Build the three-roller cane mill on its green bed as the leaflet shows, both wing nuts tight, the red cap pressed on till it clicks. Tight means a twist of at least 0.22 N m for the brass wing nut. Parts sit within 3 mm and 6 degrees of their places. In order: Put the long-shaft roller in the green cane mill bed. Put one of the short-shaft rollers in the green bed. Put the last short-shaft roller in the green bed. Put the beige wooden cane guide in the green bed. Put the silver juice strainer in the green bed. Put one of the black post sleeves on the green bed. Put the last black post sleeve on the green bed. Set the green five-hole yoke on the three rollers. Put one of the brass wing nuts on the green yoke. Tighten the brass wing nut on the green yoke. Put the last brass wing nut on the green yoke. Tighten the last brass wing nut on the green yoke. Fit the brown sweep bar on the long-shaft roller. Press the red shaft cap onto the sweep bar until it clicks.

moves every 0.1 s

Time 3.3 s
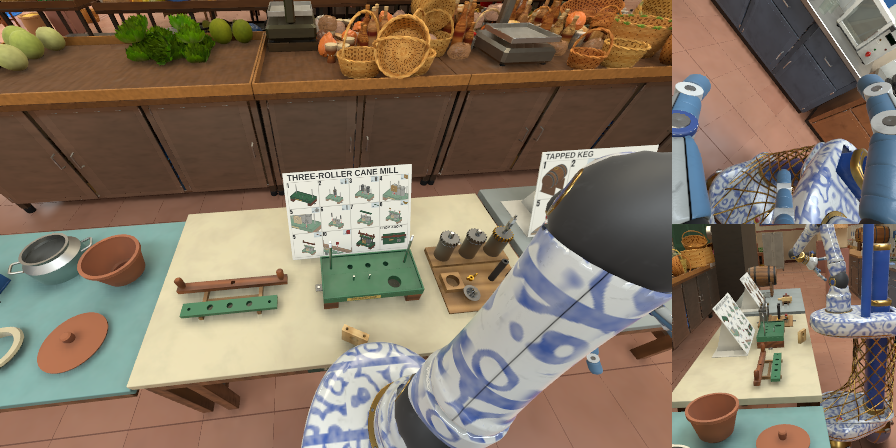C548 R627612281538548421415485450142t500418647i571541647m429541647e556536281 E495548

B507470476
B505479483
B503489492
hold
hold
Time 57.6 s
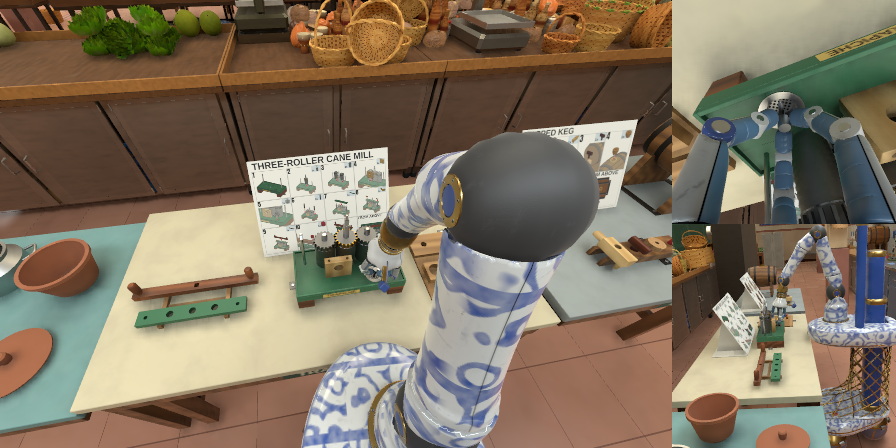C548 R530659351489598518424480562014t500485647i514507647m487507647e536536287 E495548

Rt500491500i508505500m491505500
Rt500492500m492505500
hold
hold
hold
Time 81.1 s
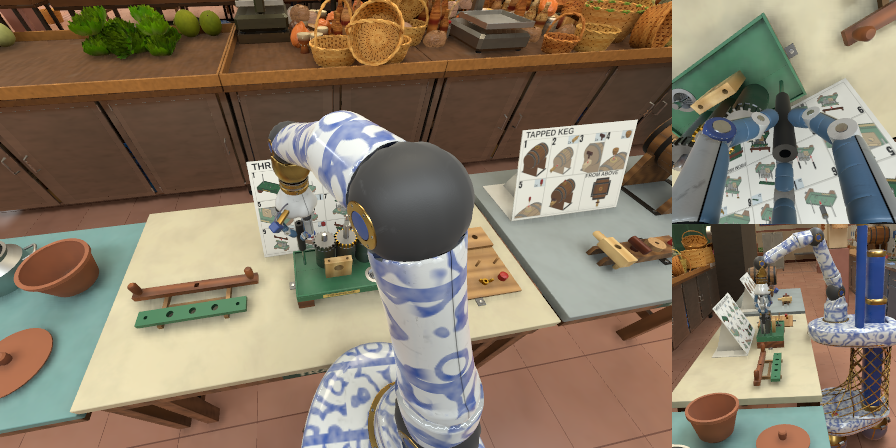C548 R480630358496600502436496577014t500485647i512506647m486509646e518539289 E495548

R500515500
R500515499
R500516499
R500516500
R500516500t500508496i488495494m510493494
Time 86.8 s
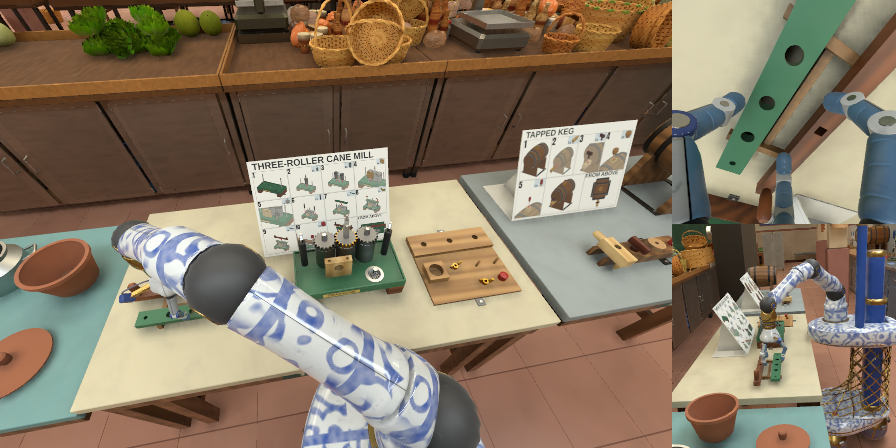C548 R406666332500600500483500599084t500450647i543525646m457525647e471575292 E495548

R501519500t500505500m504498500
R501516500t500505500i496497500m504498500
R500509500t500501500i496497500m504497500
R500504501t500501500i496498500m504497500
Ri496498500m504498500
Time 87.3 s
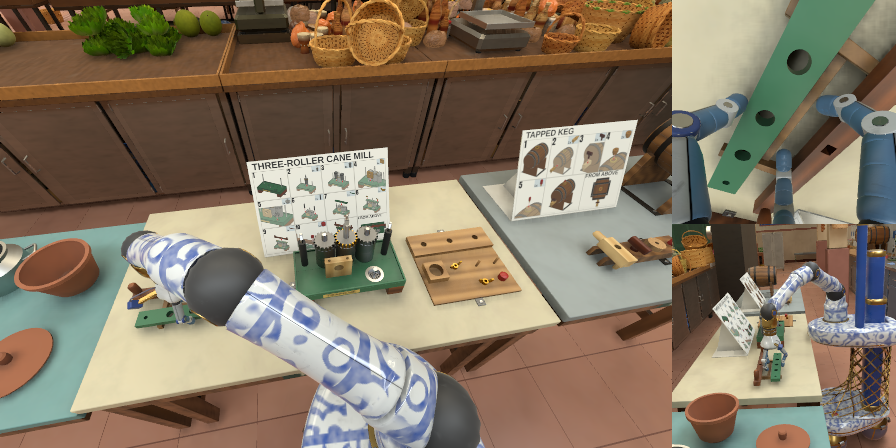C548 R406674332500600500483500599072t500453647i537521646m463521647e470578292 E495548

Rt500501500i496498500m505498500
Rt500501500i496498500m505498500
Ri496498500m504497500
Rt500501500i496498500m504497500
Ri496498500m504497500
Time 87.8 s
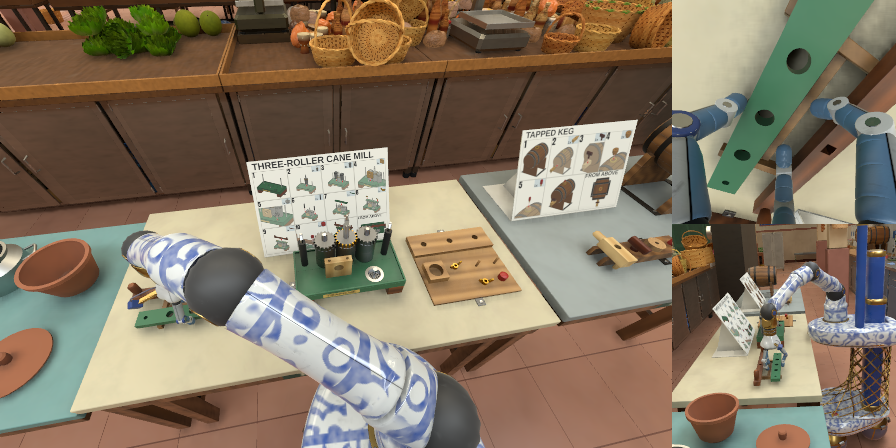C548 R406674332500600500483500599064t500452647i532518646m469518647e470578292 E495548

Ri496498500m505498500
Rt500501500i496498500m505498500
Ri496498500m505498500
Ri496498500m504497500
Ri496498500m504497500
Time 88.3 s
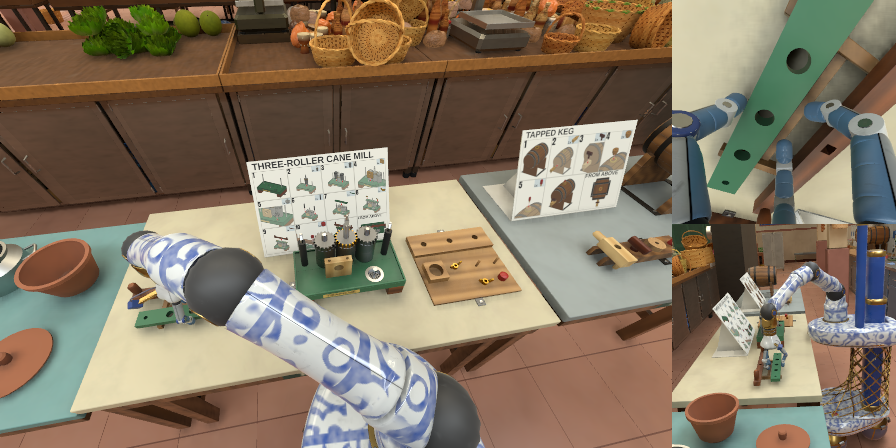C548 R406674332500600500483500599055t500452647i526515646m476514647e470578292 E495548

Ri496498500m504497500
Ri496498500m505497500
Ri496497500m505497500
Ri496497500m505497500
Ri496497500m505497500
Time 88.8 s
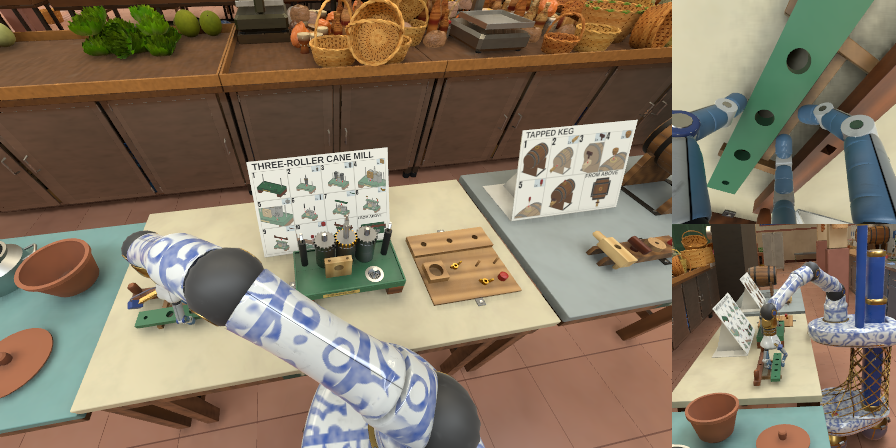C548 R406674332500600500483500599045t500452647i520512646m482510647e470578292 E495548

Ri496498500m505497500
Ri496498500m505497500
Ri496498500m505497500
Ri496498500m505497500
Ri496498500m505497500
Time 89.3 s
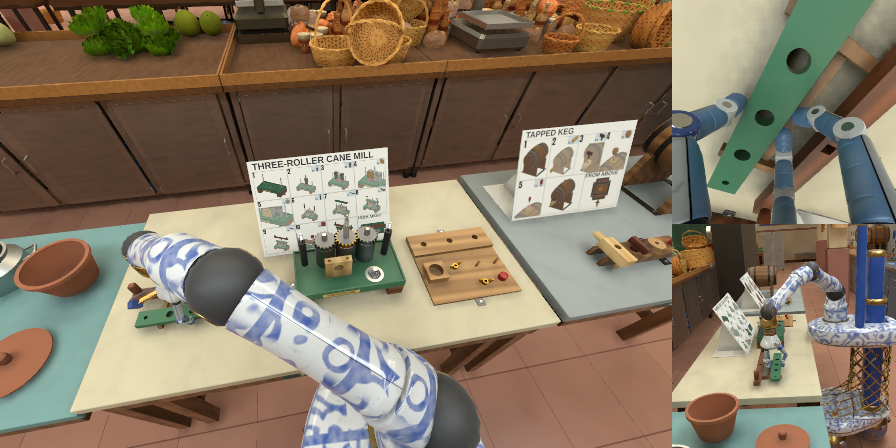C548 R406674332500600500483500599036t500452647i515509646m488507647e470578292 E495548

Ri496497500m506497499
Rt500501500i496497500m501500499
Ri496497500
Ri496498500
Rt500500499i495497500
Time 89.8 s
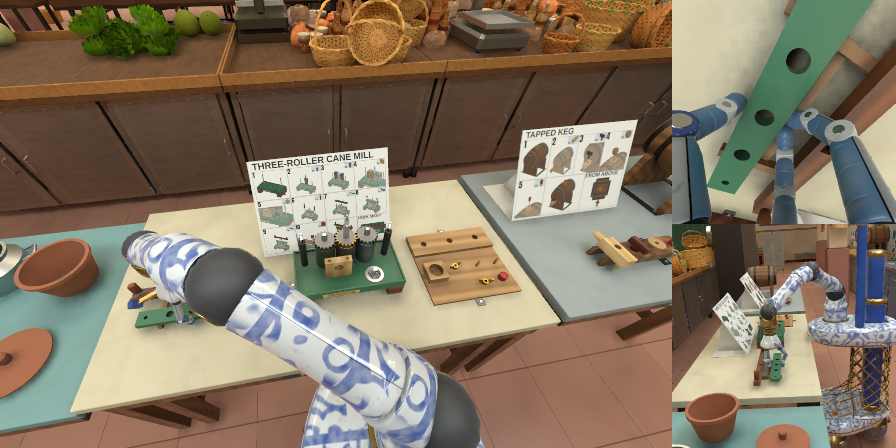C548 R406674332500600500483500599031t500452647i510506647m491506647e470578292 E495548

Ri495497500
Rt500501500i498498499m501498500
Rt500515498i485490488m515490490
Rt500528494i472483475m528483477
Rt500536488i466479464m534480465
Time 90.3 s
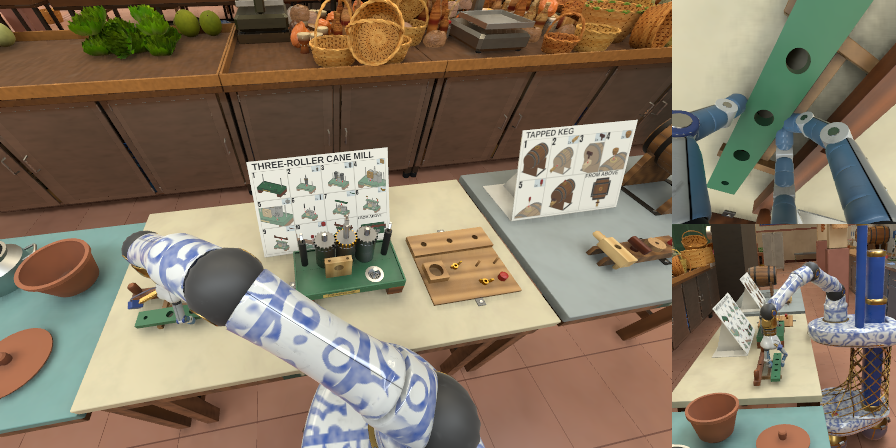C548 R406674332500600500483500599024t500454646i505504646m494504645e470578292 E495548

Ri467480466m533481467
Rt500536488i466479465m533480467
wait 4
R500498501
hold
hold
hold
R502487501
R504474501
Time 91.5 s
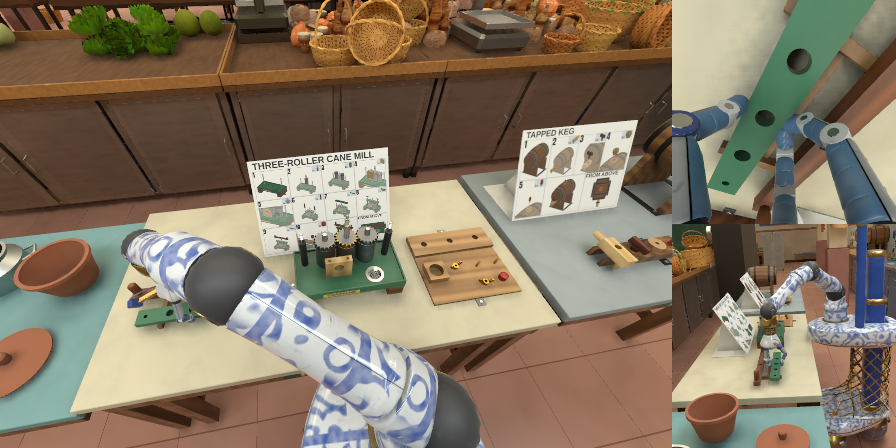C548 R407672332500600500483500599023t500455646i504504646m495504645e471577292 E495548

R513460502
R524449503
R535450505
R541455505498501500500
R545461506
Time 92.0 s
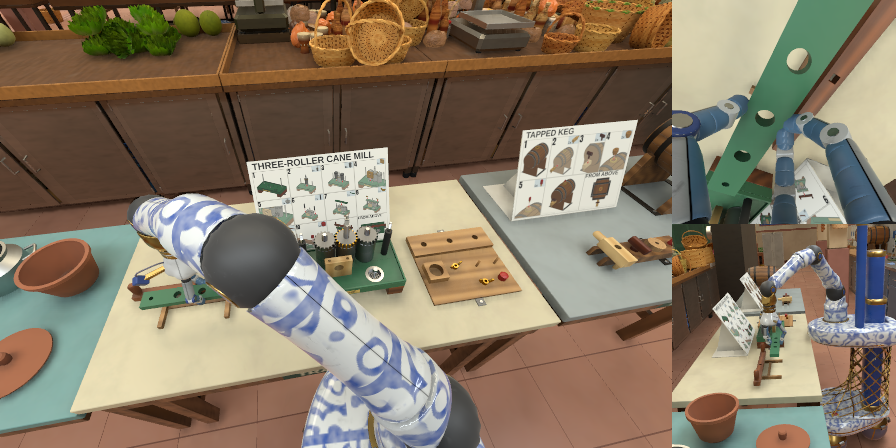C548 R422650334499600500484499599023t500455646i504504646m495504645e483559289 E495548

R548463507
R548465507
R548465507498500499500
R548466509
R549466511
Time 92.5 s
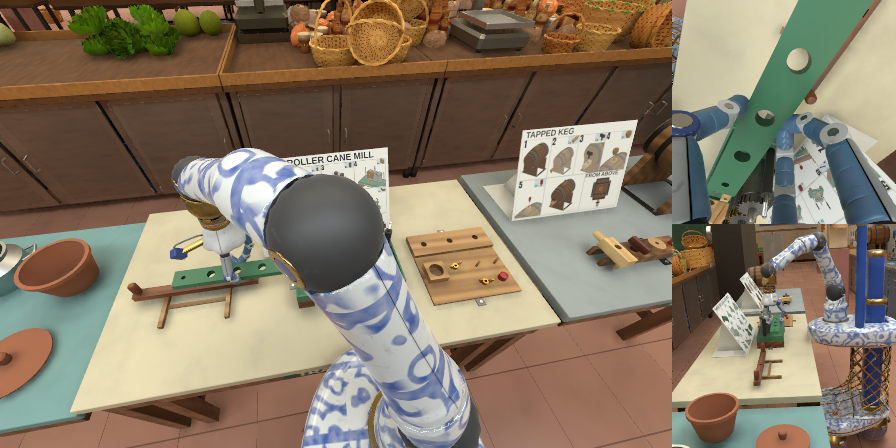C548 R447633339499600500483500599023t500455646i504504646m495504645e502544286 E495548

R549468514
R548469516
R548470519498500499500
R548471522
R547473525
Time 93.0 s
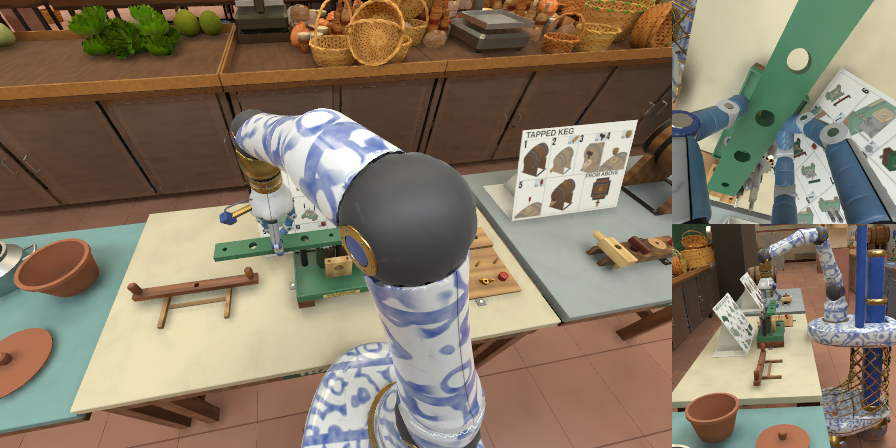C548 R473619349499600499483501599023t500455646i504504646m495504645e517538283 E495548

R546475527
R545476530
R544478532e501503513
R543480533498500500500
R543482533
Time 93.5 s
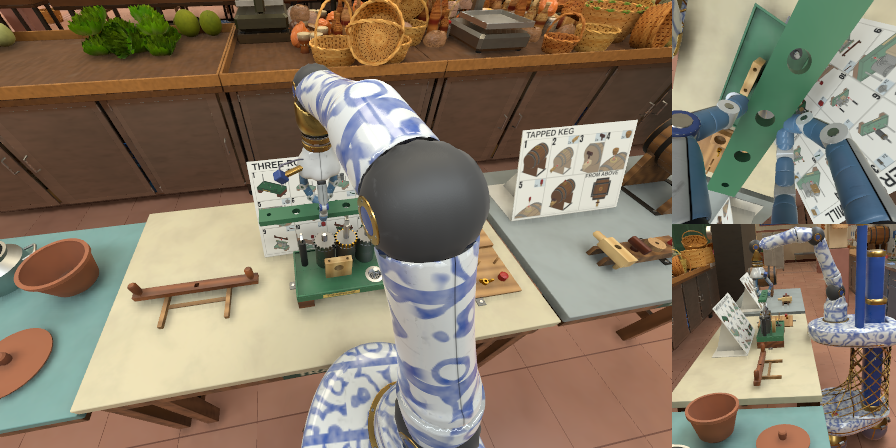C548 R496608366499600498483502598023t500455646i504504646m495504645e521538288 E495548

R544490534
R541499531
R527510521
R513517510
R504512502500500499500
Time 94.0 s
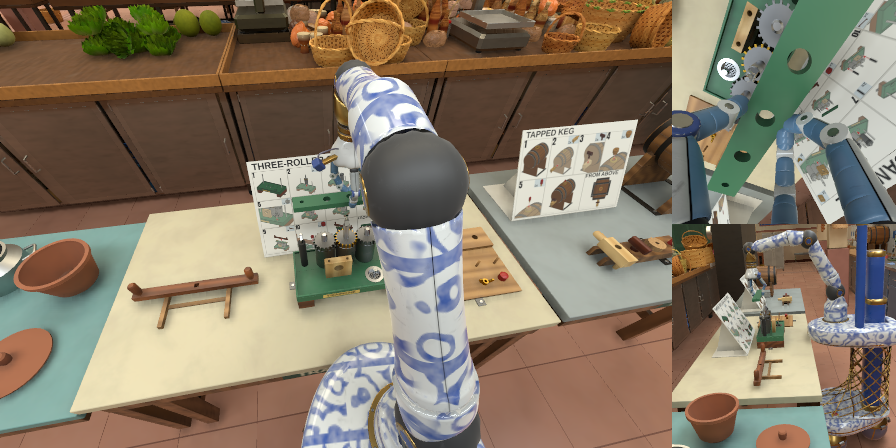C548 R511613378499600497483502598023t500455646i504504646m495505645e522542298 E495548

hold
hold
hold
hold
R500497499
R500498498
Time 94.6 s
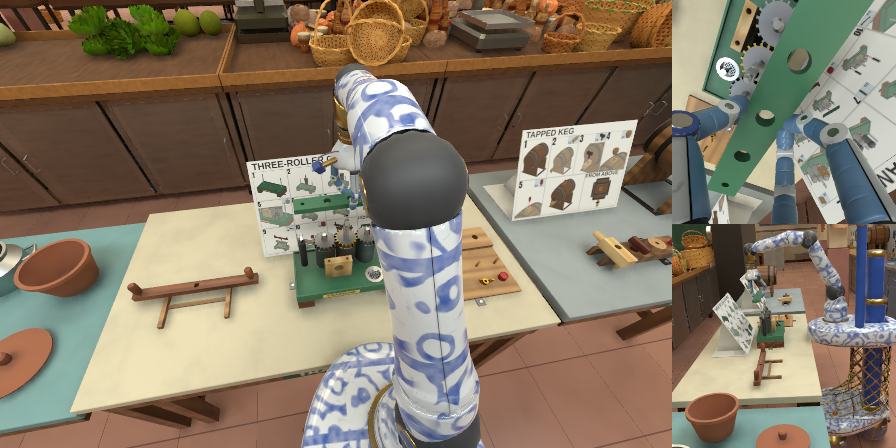C548 R511613377499600498483502598023t500455646i504504646m495505645e521542298 E495548

R500498498
hold
R500497499
hold
R500497499499500500500
R500497496
R498498490
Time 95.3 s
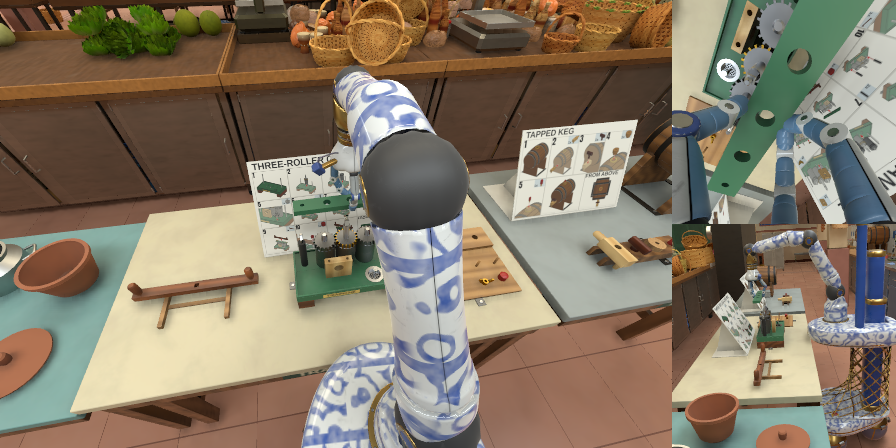C548 R511614377499600497483502598023t500455646i504504646m495505645e522542297 E495548

R496499484
R495500480499500501500
R496502483
R498505490
R499507496
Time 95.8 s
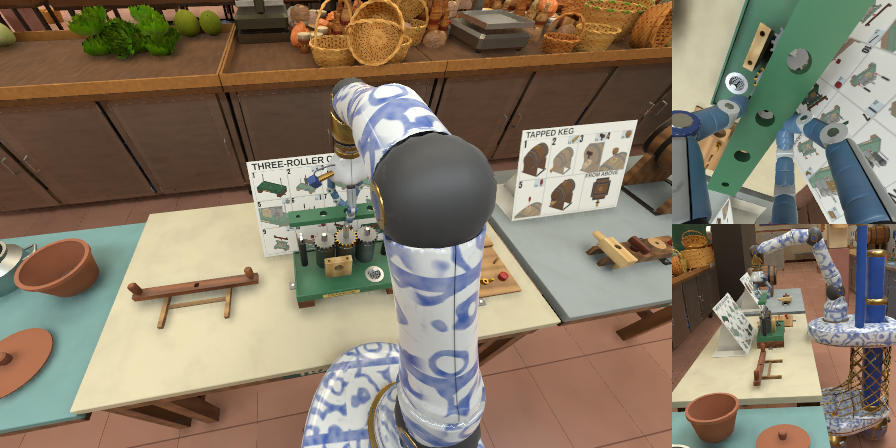C548 R508617369498600498483502599023t500455646i504504646m495505645e523539292 E495548

R500509498
R500510499
R500511499
R500511500499500500500
R501510499
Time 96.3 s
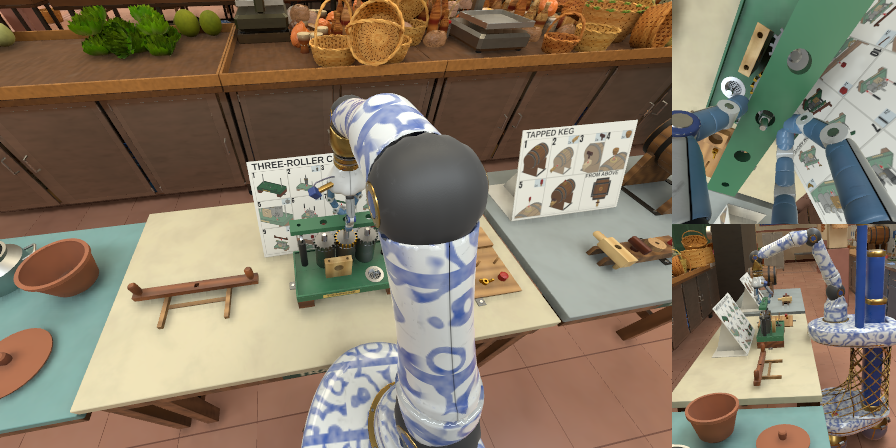C548 R508624369498600497483503598023t500455646i504504646m495505645e522539293 E495548

R501509499
R500509499
R500510500
R500513499
R500515499
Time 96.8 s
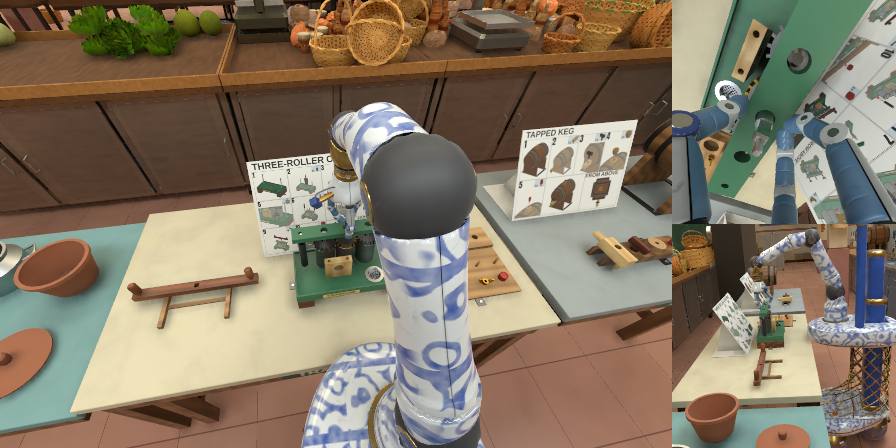C548 R508631369498600497483503598023t500455646i504505646m495505645e521540295 E495548

R500513499
R500509499
hold
hold
R500499499
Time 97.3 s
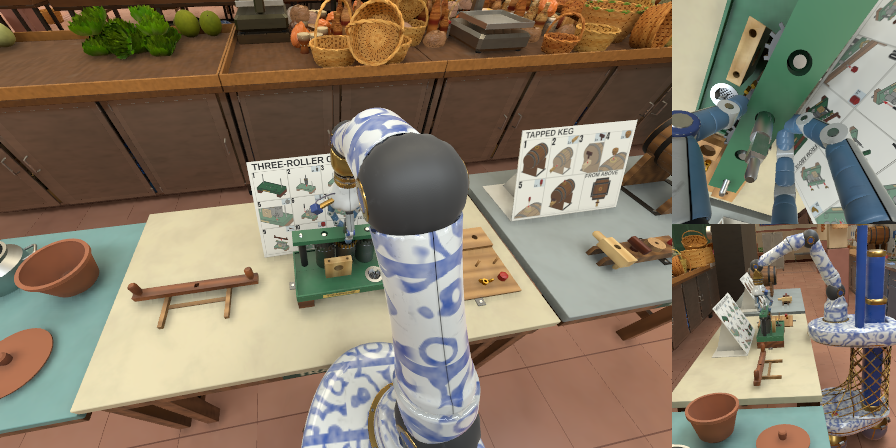C548 R508635369498600497483503598023t500455646i504505645m495505645e521541297 E495548

R501496500
R501496500
hold
R500497499500500499500
R499499499500500498500
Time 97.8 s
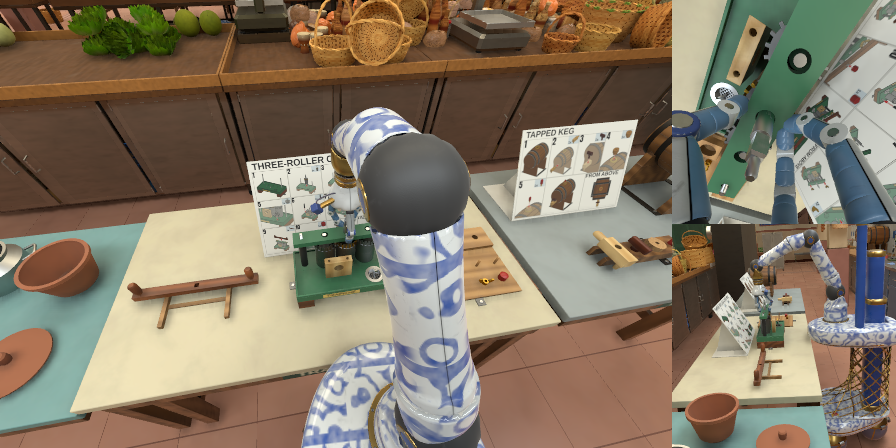C548 R509635369499600497483503598023t500455646i504505646m495505645e521541296 E495548

R499500499501500497500
R500500499
R500499499501500498500
R500499500
hold
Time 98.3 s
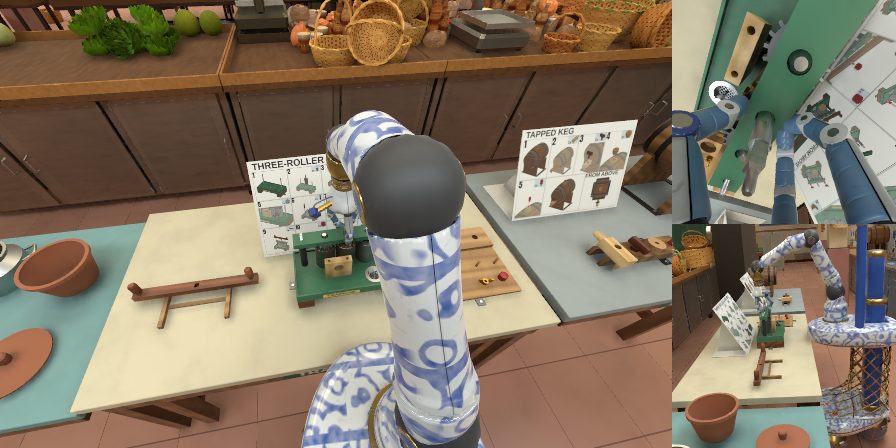C548 R508637369503600499483501599023t500455646i504505646m495505645e520541296 E495548

hold
R500501500t500518496i480488485m519488486
Rt500501500i499500500m501500500
Rt500499500i501500500m499500500
Rt500499500i501501500m499501500
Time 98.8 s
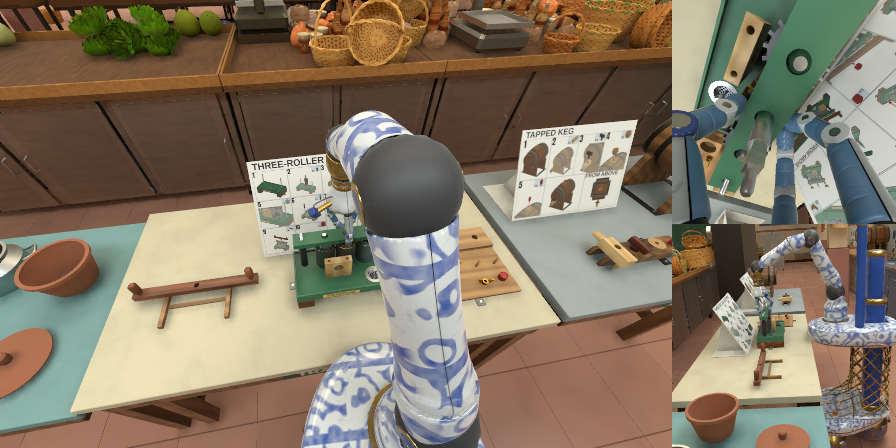C548 R508637369503600499483501599028t500452646i506506647m493506646e520541296 E495548

Rt500499500i501500499m499500499
Rt500498500i502501499m498501499
Rt500492500i511505500m489506500
Rt500487500i524512500m478511501
Rt500484500i531516500m470516501
Rt500484500i531517500m471516501
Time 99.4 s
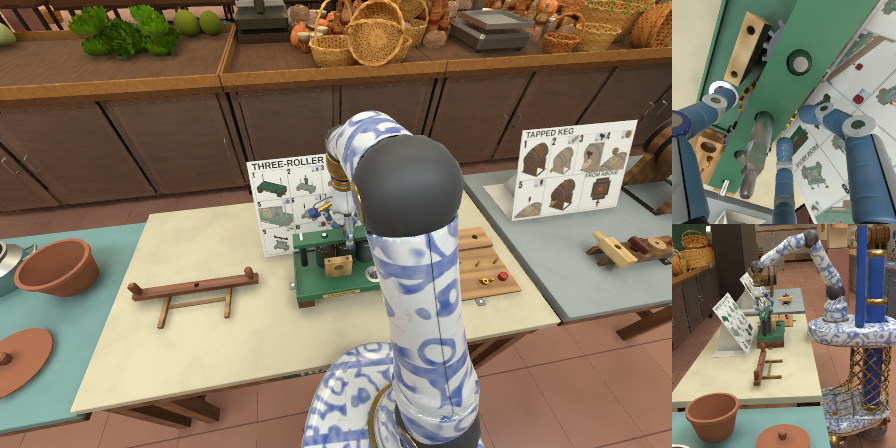C548 R508637369503600499483502599066t500439646i526516646m473516646e519541296 E495548

Rt500489500m479512500
Rt500496500
Rt500501500i505502500
Rt500503500
Rt500504500m499500500
Rt500504500
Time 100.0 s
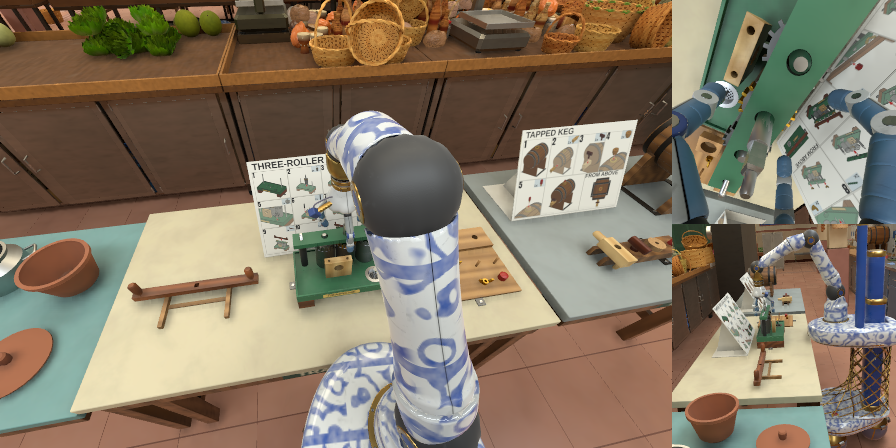C548 R508637369503600499483502599102t500433646i548527646m453528646e519541296 E495548

Rt500504500
Rt500504500
Rt500505500
Rt500505500
Rt500505500
Rt500504500
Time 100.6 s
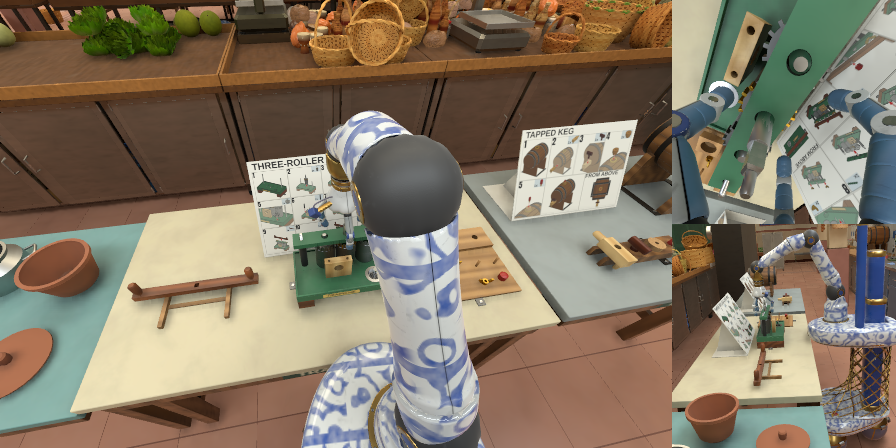C548 R508637369503600499483502599097t500440646i548527646m453527646e519541296 E495548

Rt500504500
Rt500503500
hold
hold
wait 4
R501486500501500500500t500505500i495497500m505497500
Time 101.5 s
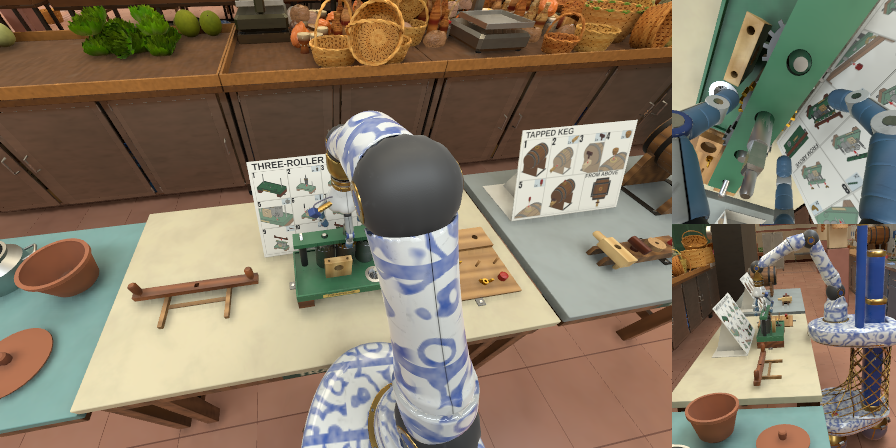C548 R509637369503600499483502599094t500445646i547527646m453527646e520541296 E495548

R502472500503500501500t500510500i490494500m510494500
R511460498507499502500t500511500i489494500m511494500
R522457498512497503500t500512500i489494500m510494500
R537468496515496503500t500511500i490494500m510494500
R549483495515496502500t500511500i490494500m510494500
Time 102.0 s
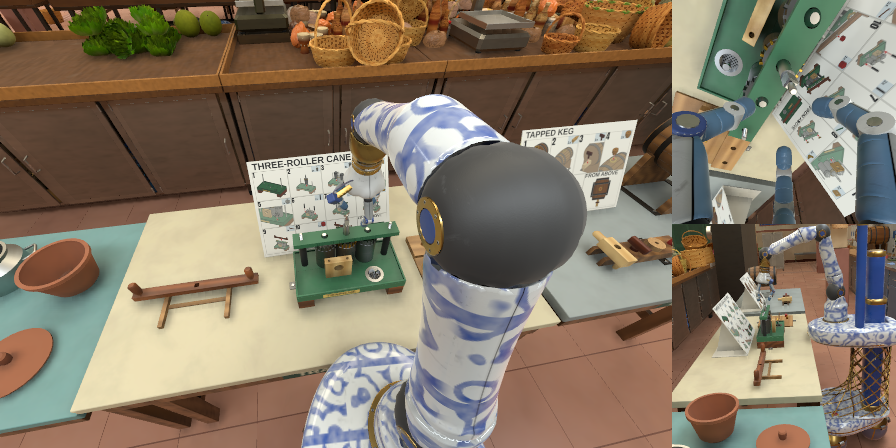C548 R520618369498598518479482596059t500462646i532518647m467519647e531535282 E495548

R554497495511496499500t500512500i490494500m510494500
R555505496507496496500t500503499i495498499m505497499
R554511497503496495500t500514496i482490493m518490493
R555515496501497494500t500503500i497499500m503499500
R554519496500497494500t500508498i490494497m510494497
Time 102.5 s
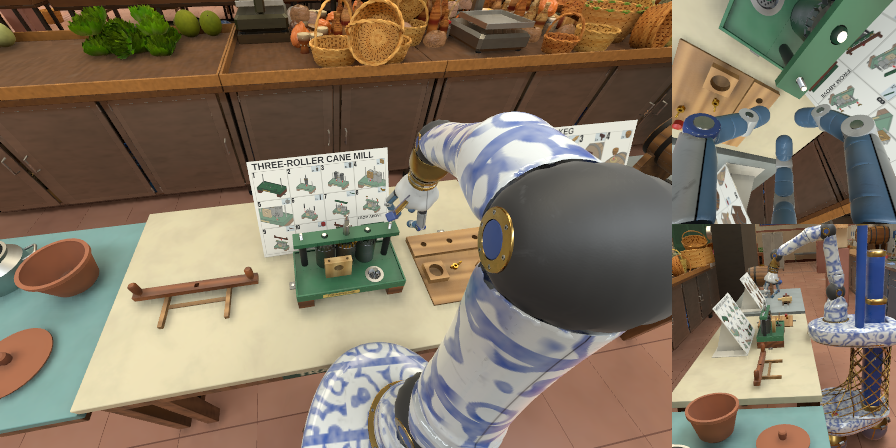C548 R550623367503596528471474592029t500475645i518511644m481511644e539533274 E495548

R552521497499496494500t500497502i506503503m494503503
R551524497499496494500
R550526497499497494500
R548528497498497495500
R546532497496496496500e500511537
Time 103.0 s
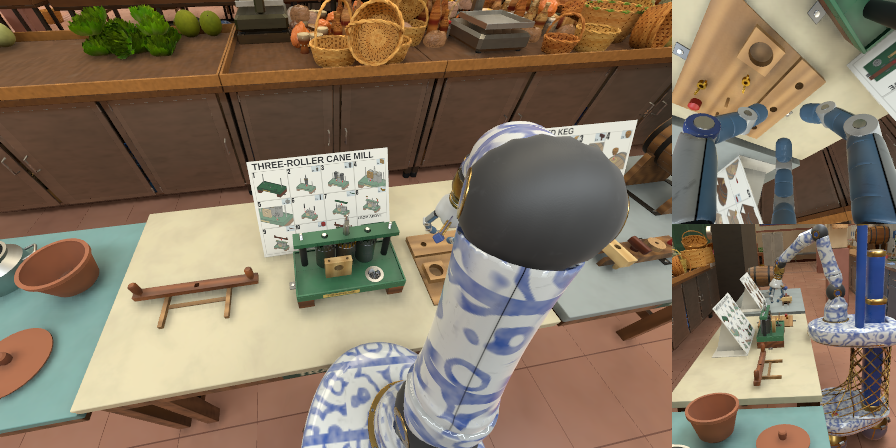C548 R577637366509596525462480590037t500473646i523513646m477513646e539535285 E495548

R543536498492496499500
R539539499487497501500
R533545500485497504500
R524547501486497505500
R513541500490498504500
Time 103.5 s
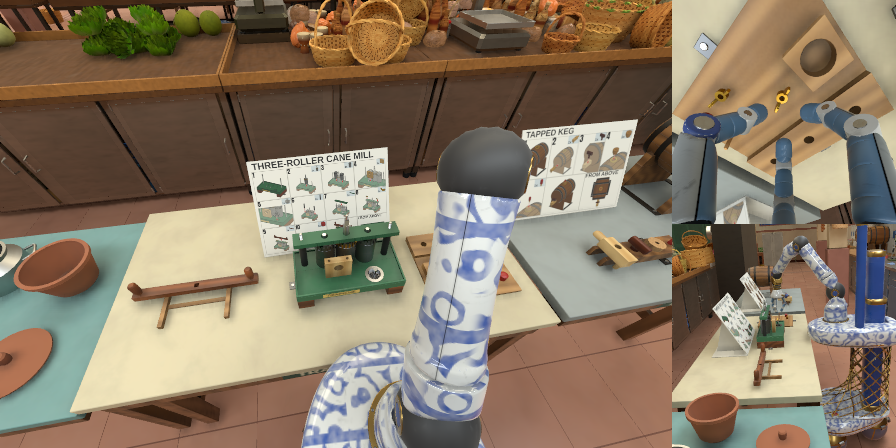C548 R594660365502600503457498590037t500473646i523513646m477513646e546548312 E495548

R505530500495498503500
R501516499
R500505500500500500500
hold
hold
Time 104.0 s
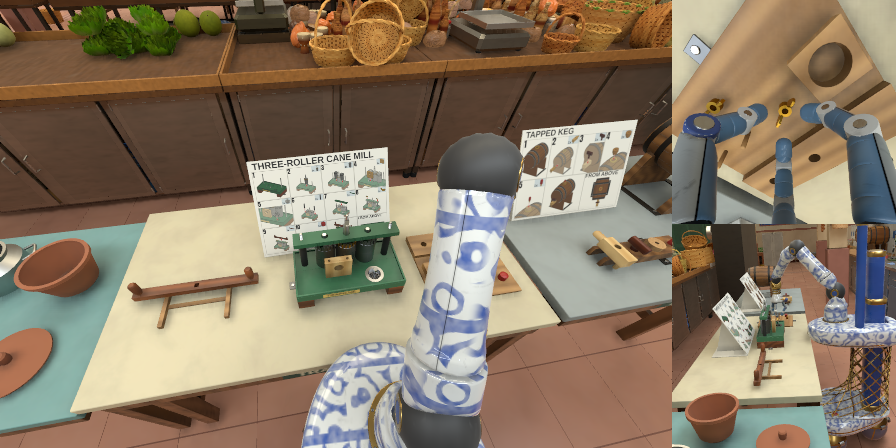C548 R594666365500600500456500590037t500473646i523513646m477513646e549553318 E495548

R502508504t500502500i498499500m502499500
R503517507t500504500i496498500m504498500
R502523505t500504500
R500521502t500504500i496498500m504498500
R500512500t500504500i496498500m504498500
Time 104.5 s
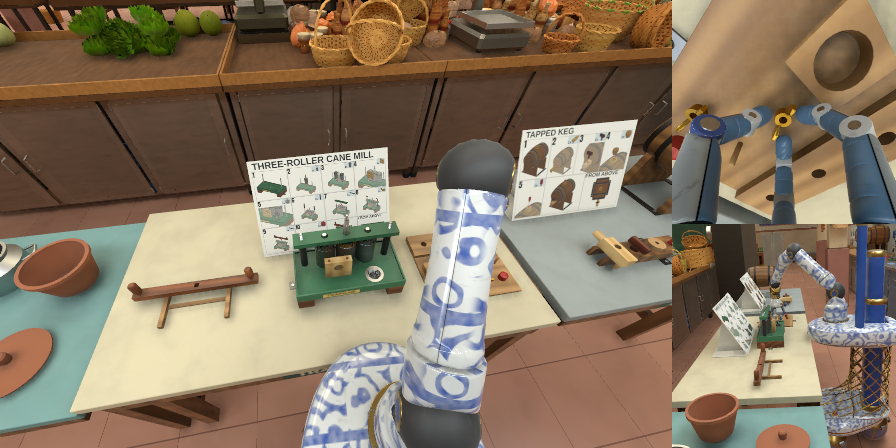C548 R595675367500600500456500590027t500478646i518510646m481511646e551558323 E495548

Rt500504500i496498500m504498500
R499501499500499500500t500504500i497498500m504498500
Rt500504500i497498500m504498500
R500500500t500504500i497498500m504498500
Rt500504500i497498500m504498500
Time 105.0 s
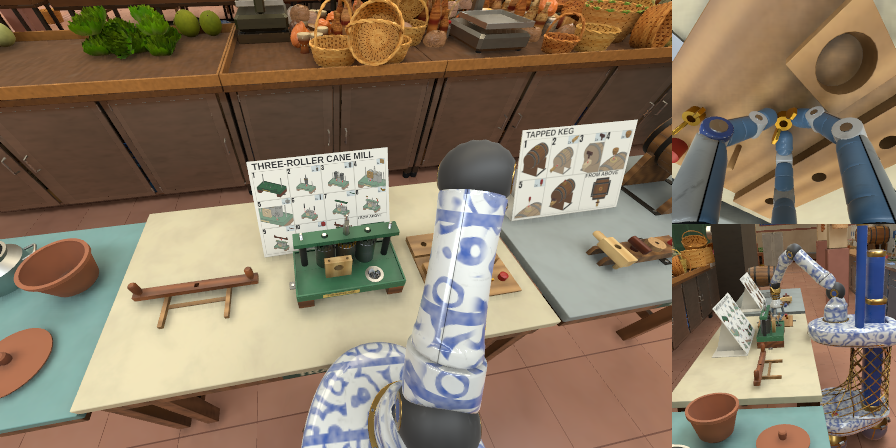C548 R595675367500600500455500589016t500484647i514508646m486508647e551559323 E495548

Rt500499500i501500500m504497500
Rm504497500
Rt500504498i496497498m503498498
Rt500508497i492495496m506496495
Rt500507498i493496497m504497497
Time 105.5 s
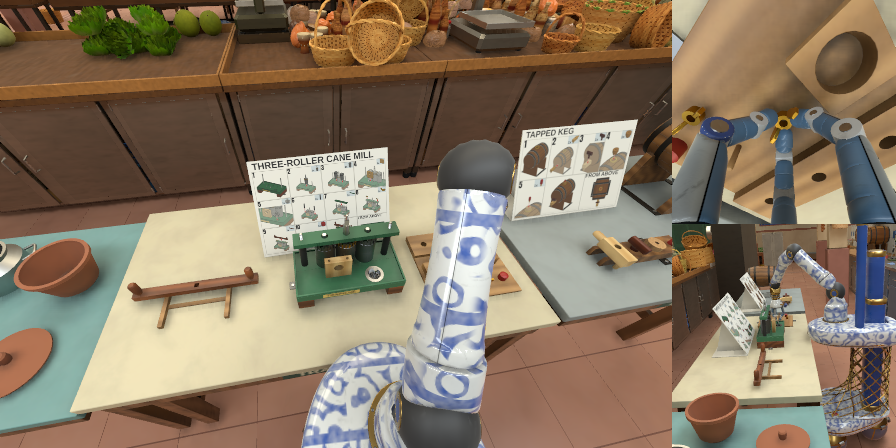C548 R595675367500600500455500589012t500485646i513508646m490506645e551559323 E495548

Rt500506498i493495497m505497497
hold
Rm506497497
R500498500
R499489500501499499500
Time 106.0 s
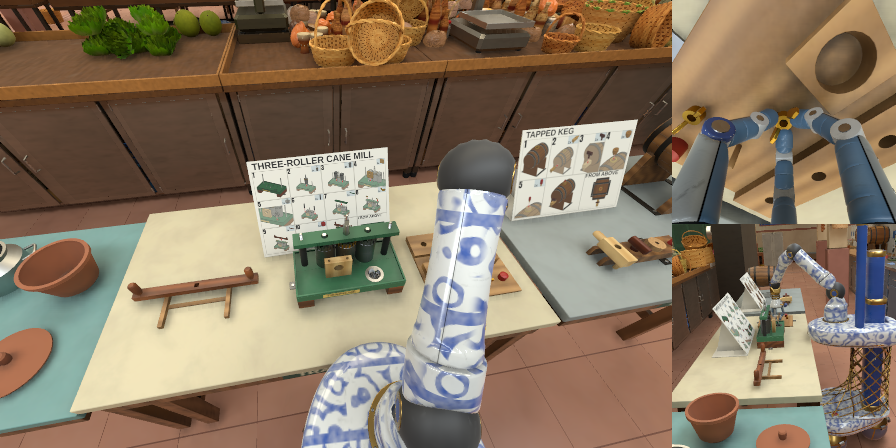C548 R595675367500600500455500589012t500485647i513508646m490506646e551559323 E495548

R497477500503496498500e491485487
R488465500507491497500e485474474
R478458500511487494500
R468457500513484493500
R462460501513482493500
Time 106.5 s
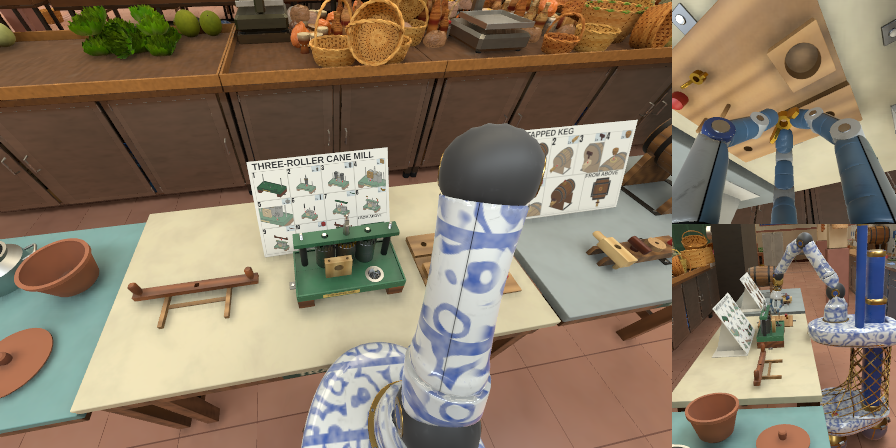C548 R584655367508598519437490577012t500485647i513508646m490506646e543544306 E495548

R459463502509481494500t500507497i492494495
R457465503505481496500t500508496i490493494m507496496
R456466504500480498500t500509496i489493494m508496496
R457467504496480499500i490493494
R457467504491480500500
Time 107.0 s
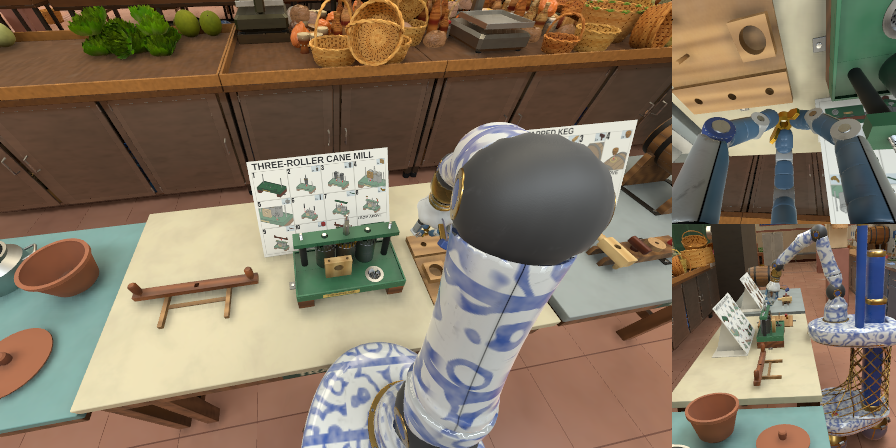C548 R561636369505597525413492549011t500485646i512508646m490506646e538535286 E495548

R456466505487481501500i490492494
R456467506484482502500
R458470506484484502500
R466483505487488502500
R475496503492492501500
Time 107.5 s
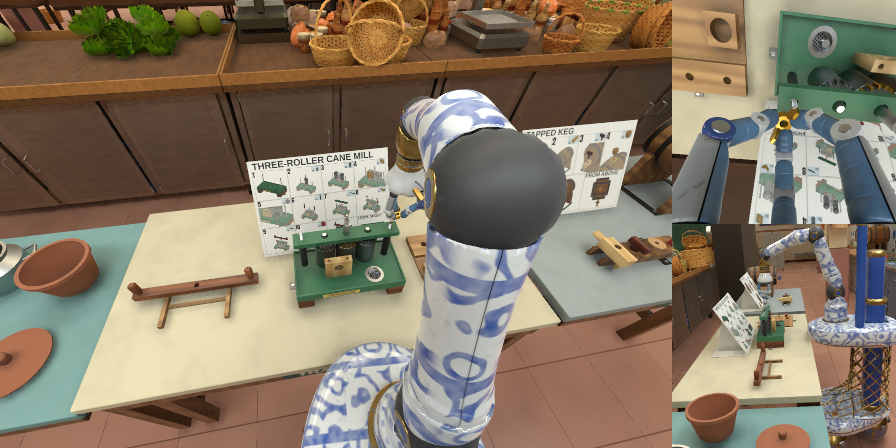C548 R542623370500600503403499525011t500485646i512508646m490506646e534537290 E495548

R487505502496496501500
R495507501t500506497i493494496m505498498
R500505500
hold
hold
hold
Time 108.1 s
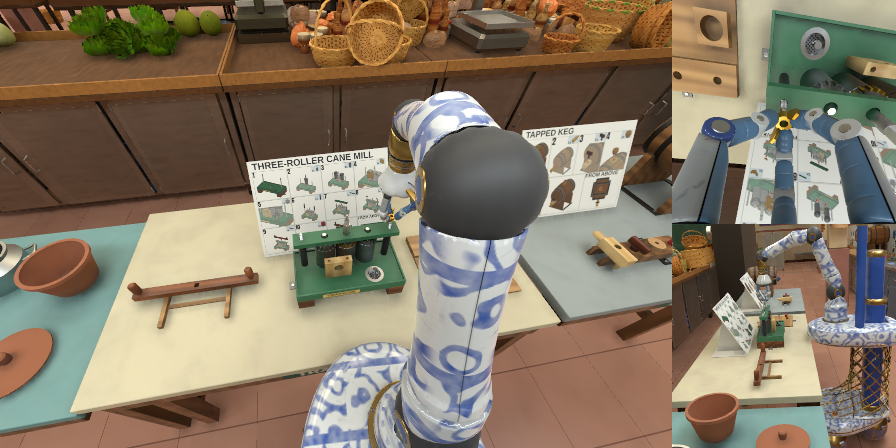C548 R538625370499600500402499521012t500485646i512508646m489506646e533538293 E495548

R500504500498500499500
R500508499497500498500
R500509500498500498500
R500507499499500499500
R500507500
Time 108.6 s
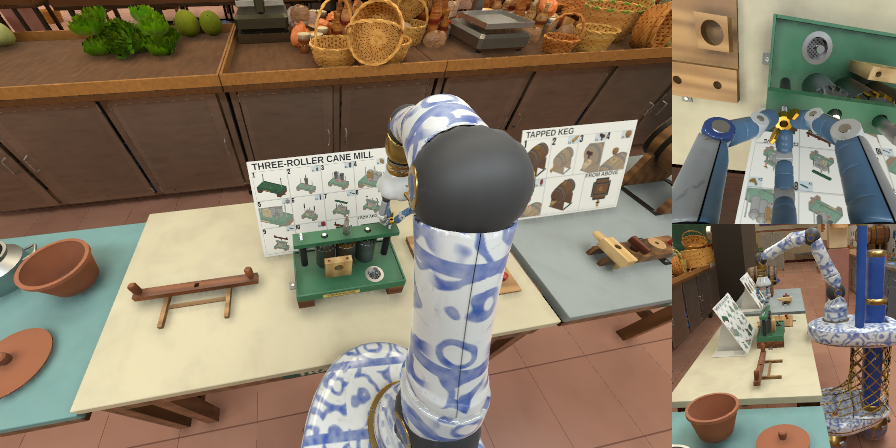C548 R538628370501600497402502522012t500485646i512508646m489506646e532539295 E495548

R500508500
R500507500
R500506500
hold
R500501500500502500500
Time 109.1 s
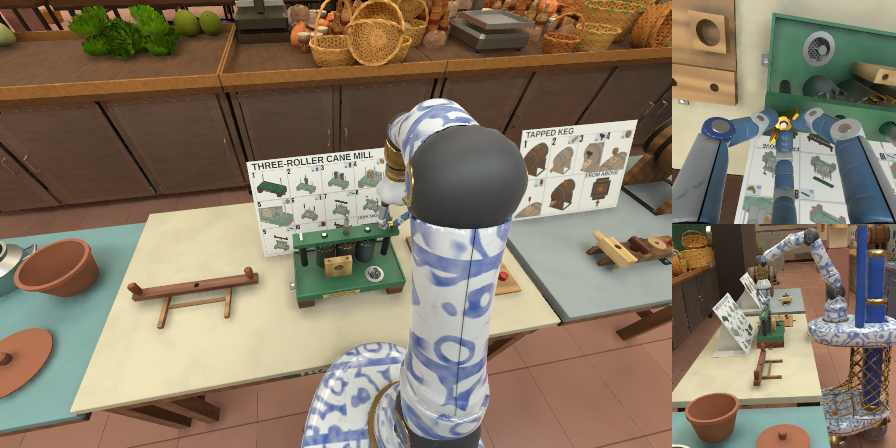C548 R538632370501600497402502522012t500485646i512508646m490506646e532539296 E495548

R500500500500513500500t499507497i492493495m506498497
R500500500500527500500t499506497i493494496m505499498
R501500500500538500500t499507497m505498498e493502502
R500500500500543500500t499507497i491494495
R500500499500538500500t499508497i490494495m506496497
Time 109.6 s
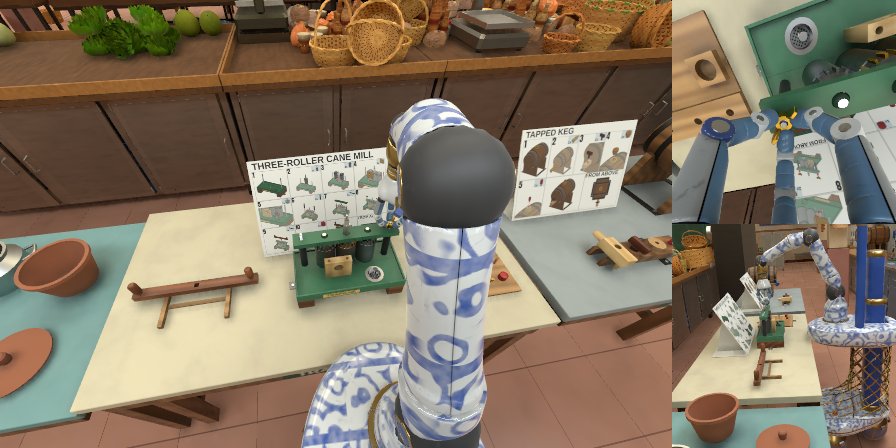C548 R538631370500600496425502567012t500485646i513508646m490507646e529540297 E495548

R500501499500529500500t499509496i489493494
R499501500500516500500t499509496i489493494m507495496
R499500500t499509496
Rt499509496
Rt499509496
Rt499507497i492495496m506497497
Rt500502499i497498499m502499499
Rt500499500i501500500m499500500
Rt500499500i501500500m499501500
